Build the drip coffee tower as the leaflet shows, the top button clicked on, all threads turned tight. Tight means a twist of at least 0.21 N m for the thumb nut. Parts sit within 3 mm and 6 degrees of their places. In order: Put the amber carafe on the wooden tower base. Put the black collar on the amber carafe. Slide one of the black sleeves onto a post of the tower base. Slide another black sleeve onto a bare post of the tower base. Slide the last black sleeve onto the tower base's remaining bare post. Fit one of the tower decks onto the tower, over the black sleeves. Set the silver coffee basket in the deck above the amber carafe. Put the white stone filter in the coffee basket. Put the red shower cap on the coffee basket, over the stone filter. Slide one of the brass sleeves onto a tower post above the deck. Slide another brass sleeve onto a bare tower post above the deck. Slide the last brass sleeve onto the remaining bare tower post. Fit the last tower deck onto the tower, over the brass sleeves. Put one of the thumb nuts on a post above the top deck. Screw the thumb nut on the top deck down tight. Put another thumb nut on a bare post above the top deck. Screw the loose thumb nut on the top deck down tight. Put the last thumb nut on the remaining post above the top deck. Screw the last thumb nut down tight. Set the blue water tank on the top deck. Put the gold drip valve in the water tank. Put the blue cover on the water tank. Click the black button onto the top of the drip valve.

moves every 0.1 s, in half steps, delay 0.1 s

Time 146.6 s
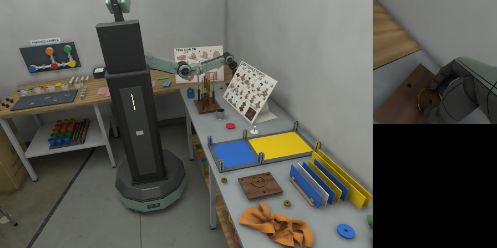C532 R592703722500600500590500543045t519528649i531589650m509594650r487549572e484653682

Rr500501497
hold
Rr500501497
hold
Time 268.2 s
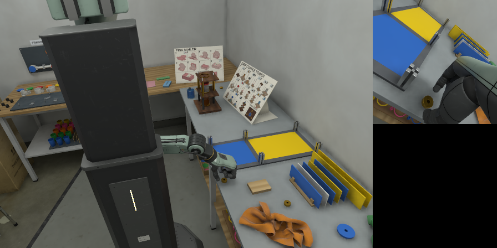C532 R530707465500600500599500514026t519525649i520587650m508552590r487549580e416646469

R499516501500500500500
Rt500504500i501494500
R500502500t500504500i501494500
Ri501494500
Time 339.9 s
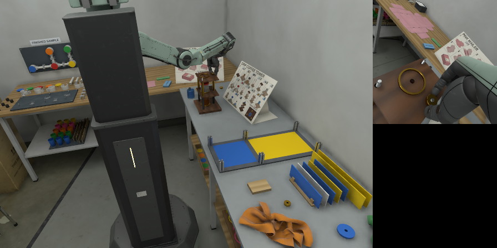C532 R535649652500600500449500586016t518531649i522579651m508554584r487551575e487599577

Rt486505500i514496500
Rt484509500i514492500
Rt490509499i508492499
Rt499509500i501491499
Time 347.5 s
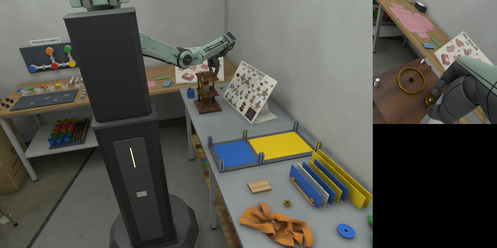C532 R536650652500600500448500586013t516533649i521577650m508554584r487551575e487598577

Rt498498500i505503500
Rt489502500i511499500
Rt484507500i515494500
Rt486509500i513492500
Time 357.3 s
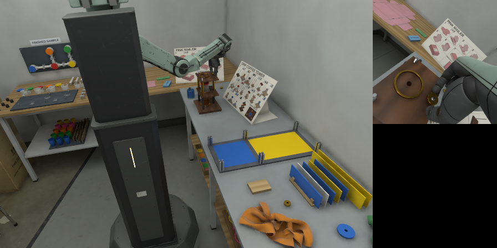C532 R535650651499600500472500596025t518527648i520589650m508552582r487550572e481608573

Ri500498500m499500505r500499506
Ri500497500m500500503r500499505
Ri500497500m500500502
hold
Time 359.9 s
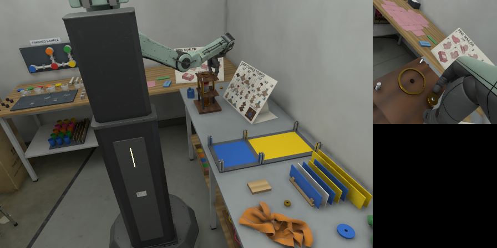C532 R535650651499600500453500588026t519525649i520588650m508552589r487549580e486601576

R499498499500490500500
R500498500500492500500
hold
hold
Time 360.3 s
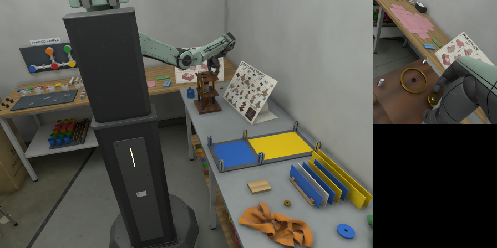C532 R535650651499600500448500585026t519525649i520588650m508552589r487549580e487598577

R499500504500516500500
R499500507500534497500
R499502504500546497500
R499500501500552500500
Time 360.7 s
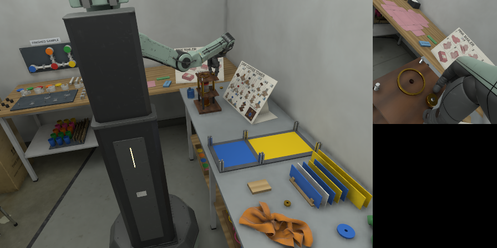C532 R535650652500600500463500593026t519525649i520588650m508552589r487549580e482606574

R499500499500552500500
R500500500501546499500
R500500500501526499500
R500500500500508500500
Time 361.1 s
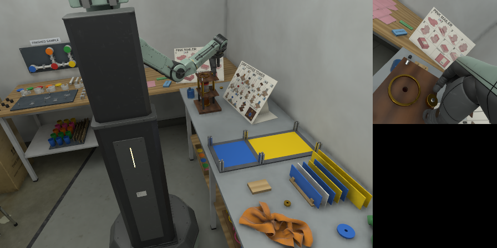C532 R535650652500600500498500600026t519525649i520588650m508552589r487549580e475615571

hold
Rt501502500i500499500
Rt500505500i500496500
Rt500505500
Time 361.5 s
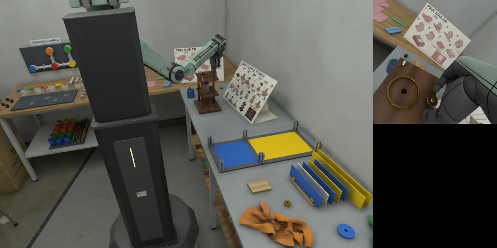C532 R535650652500600500499500600025t519525649i520587650m508552589r487549580e475615571

Rt500505500i500496500
Rt500505500i500495500
Rt500505500
Rt500505500i500495500
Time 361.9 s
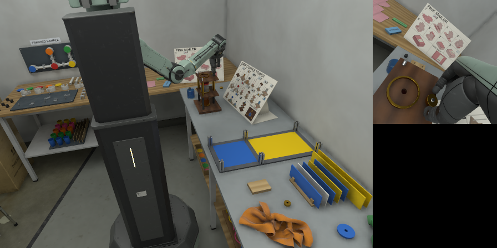C532 R535650652500600500499500600016t519532649i520582650m508552589r487549580e475615571

Rt500499500i501495500
Ri501495500
Rt500499499i501495500
Rt500506499i500496499
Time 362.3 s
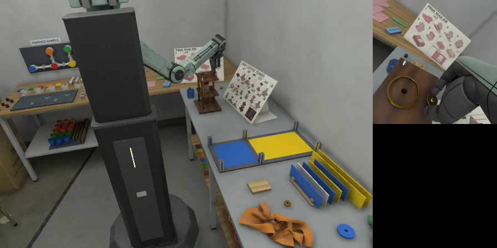C532 R535650652500600500499500600014t519531649i521577650m508552589r487549580e475615571

Rt501516496i501488496m500500497r500500497
Rt502524494i503480493m500500496
Rt503525492i504478492r500500496
Ri504478492m500500496r500500497
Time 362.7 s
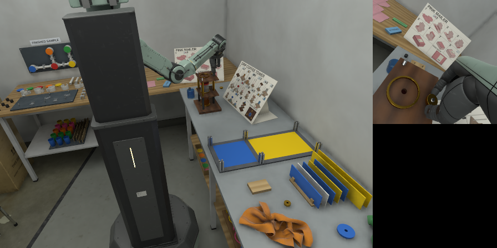C532 R535650652500600500499500600010t519534648i521575650m508552586r487549577e475615571

Rm500500496r500500497
R500500500500502500500m500500496r500500497
R500500500500508500500m500500496r500500497
R499500501500512500500i503477492m500500496r500501497
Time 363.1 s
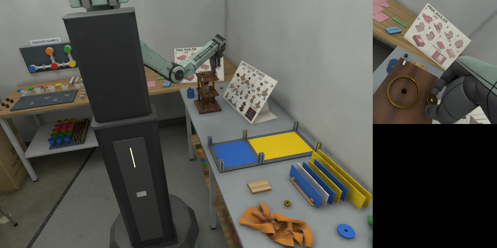C532 R535650652500600500500500600010t519535648i522575650m508552582r487549573e475616570

R499500501500516500500m500500496r500501497
R500500500500520500500
R500500500500520500500i504478492m500501498r500501497
R500500500499520499500
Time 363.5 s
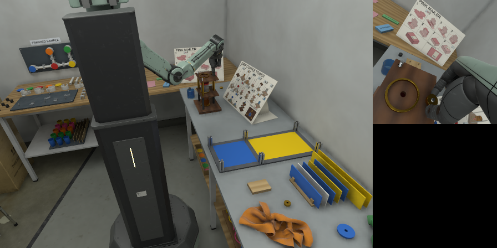C532 R535650652500600500513500599010t517535648i521575650m508552577r487550570e472618570

R500500500499522499500t505518496i502484495m500502498r500501498
R500500500500522500500t505515497i501487496r499501499
R500498500500518500500
R497500500500516500500t506516496i502486496
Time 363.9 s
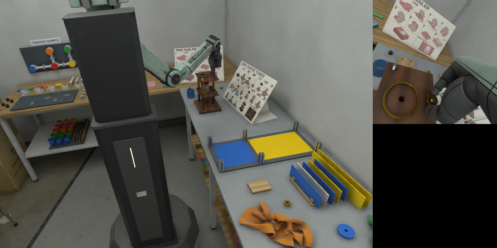C532 R535650652500600500529500596011t517535648i521575650m508554575r486551567e469621569

R497500500500512500500
R500500500500508500500t506517495i502485495
R500500500t506519495i502483495m500500501
R500500500500502500500t507521494i503481494
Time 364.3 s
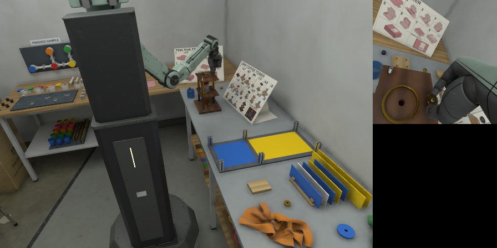C532 R535650652500600500536500593010t517535648i521575650m508555575r486552567e468622569

Rt507523493i503479493
Rt507524492
Ri503479492
hold
Rt505518495i502484495
Rt502506499i501495499
Rt500499500i500501500
hold
Ri500501500
Rt501500500
Rt500498500i499503500
Rt501495500i499504500
hold
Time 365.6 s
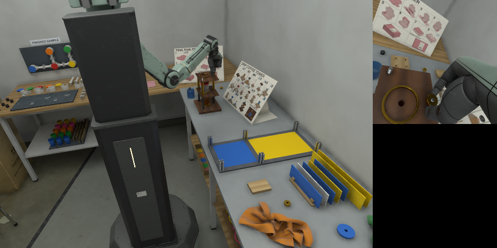C532 R535650652500600500536500593015t517532649i521578650m508555576r486552567e468622569

Rt501498500i500502500m500500502r500498504
Ri500501500m500498508r501497507
Rt501501500i500501500m500497507r501497508
Rm500499504r500499507
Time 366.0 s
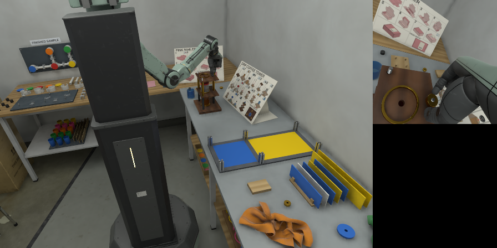C532 R535650652500600500537500593019t518529649i520581650m508553581r486549572e468622569

Ri500501500m500499504r500500505
Rm500499504
Rm500499504r500500502
R499498499500496500500m500500503
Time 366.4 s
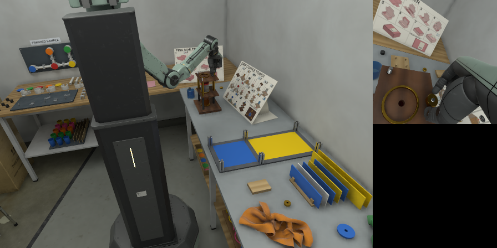C532 R535650652500600500537500593018t519530649i520582650m508551586r486548578e468622569

R499498499500482500500
R500500500500466500500t501500500m499501502
R500502500500452500500
R500500500500442500500m500501501
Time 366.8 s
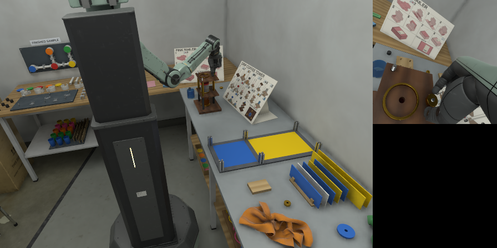C532 R535650652500600500519500598018t519530649i520583650m508551589r486548579e472618570

R500500500500440500500m500501501
R499500501500440500500
R500498500500442500500
R500498500500444500500
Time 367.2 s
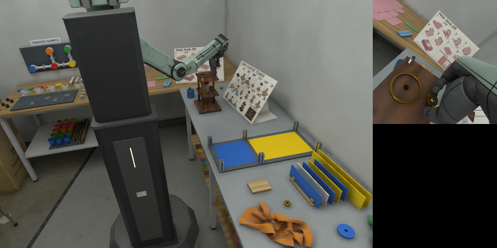C532 R535650652501600500474500596019t520530649i520583650m508552589r486548579e482607574

R499498499501454501500
hold
R499500499500494500500
hold
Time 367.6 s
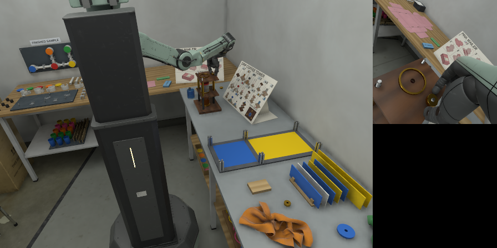C532 R535650652500600500449500586019t520530649i520583650m508552590r486548579e486600577

Rt500503500i500497500
Rt500505500i500495500
hold
Rt500504500i500495500
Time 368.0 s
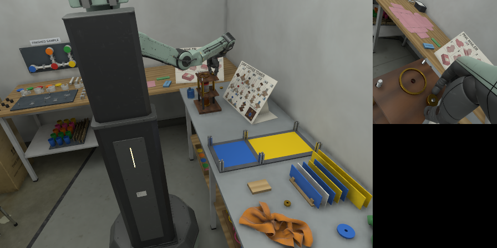C532 R535650652500600500449500586014t520533649i520579650m508552590r486548579e486600577

Rt500499500i501495500
Ri501495500
Rt500507498i501493498m500500499r500500499
Rt501517496i502485495m500500496r500500497
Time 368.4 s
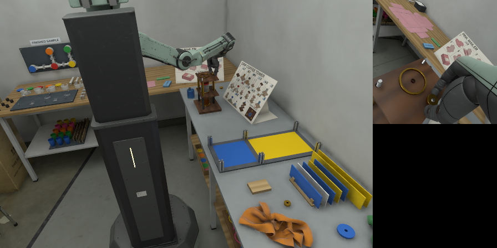C532 R535650652500600500449500586012t520533649i521576651m508552590r486548579e486600577

Rt502525492i503477491r500500496
Rm500500496
Rt502524493i504477492m500500496r500500497
R500498500m500500496r500500497
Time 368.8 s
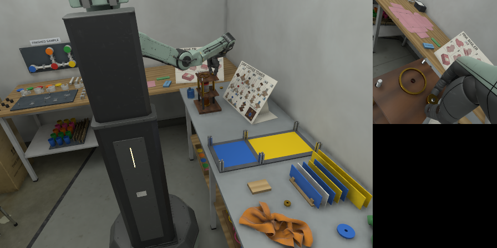C532 R535650652500600500449500586009t520536648i521575650m508553585r486548575e486600577

R500498500500504500500m500500496r500501497
R500500500500510500500m500500496r500501497
R500500500500514500500
R500500500500516500500m500500497r500501497
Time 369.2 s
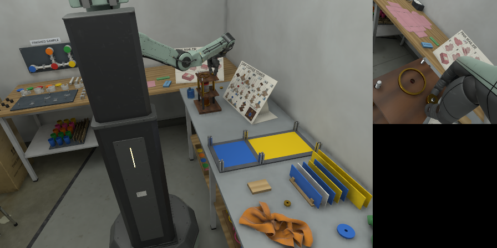C532 R535650652500600500454500589009t520536648i521575650m508553580r486549572e485602576

R500500500500520500500m500500497r500501497
R500500500500522500500
R500500500500520500500m500501498r500501498
R501500501500520500500
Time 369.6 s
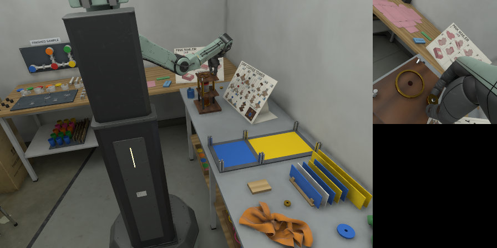C532 R535650652500600500467500595009t517536648i521574650m508553577r486550568e482608574

R503500500500520500500
R503498500500518500500t507523493r500501500
R501500499500516500500
R503500500499512499500t509523493i503478492
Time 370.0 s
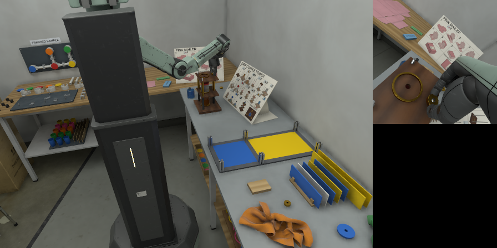C532 R535650652500600500481500598009t515536648i522574650m508554576r486552567e479611572

R503500500499508499500
hold
Rt510524492
hold
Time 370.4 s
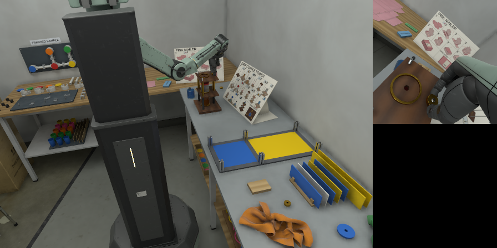C532 R535650652500600500485500599009t515536648i522574650m508554576r486552568e478612572

hold
Rt506513497i501488496
Rt500501500i500499500
Rt500499500i500501500
hold
Rt500499500
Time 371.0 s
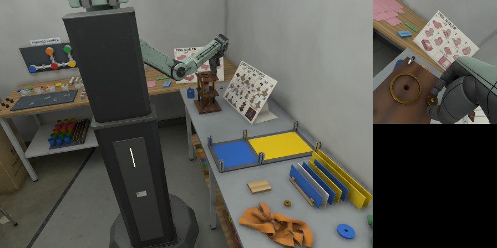C532 R535650652500600500485500599012t515534648i522577650m508554576r486552568e478612572

Ri500500499
Rt500495500i499503500
Rt502495500i498506500m500499506r500498505
Rt503497500i498506500m500500507r500499506
Rt503499500i499503500m500500507r500499506
